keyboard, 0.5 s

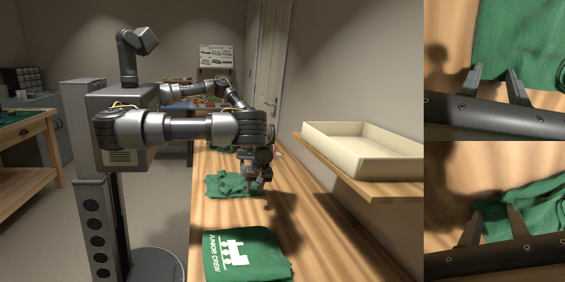R 196 544 878, -6 97 23, -100 -5 -5, 40. L 187 543 1032, -3 97 -23, -100 -5 -5, 39. Base. Camera 566, 1 34 94, 100 -2 0

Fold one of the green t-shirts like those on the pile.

R> r14 s1 j1 L> d1 r12 w1 j1 z3
